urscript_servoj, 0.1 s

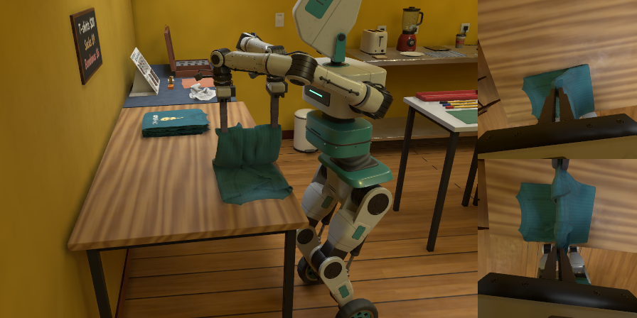R joints 116 12 -89 105 -63 90 105, 326 17 220, 0 0 -100, -20 -98 0, 6. L joints 117 2 -108 60 -59 90 43, 519 -1 219, 0 0 -100, -20 -98 0, 9. Torso joints 330. Base. Camera 895 1369 734, -27 -87 -41, -95 31 -2
servoj([2.0314, 0.2041, -1.5494, 1.8299, -1.1077, 1.5635, 1.8352]) # right
rq_move(243) # right
servoj([2.0377, 0.0301, -1.8799, 1.0524, -1.0269, 1.5715, 0.7421]) # left
rq_move(238) # left
set_torso([0.330])
set_base([0.000, 0.000, 0.0000])

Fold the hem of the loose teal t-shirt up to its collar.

servoj([2.0357, 0.2408, -1.5537, 1.8607, -1.1036, 1.5630, 1.8634]) # right
rq_move(240) # right
servoj([2.0272, -0.0248, -1.8690, 0.9967, -1.0298, 1.5786, 0.7146]) # left
rq_move(240) # left
set_base([0.000, 0.000, 0.0305])
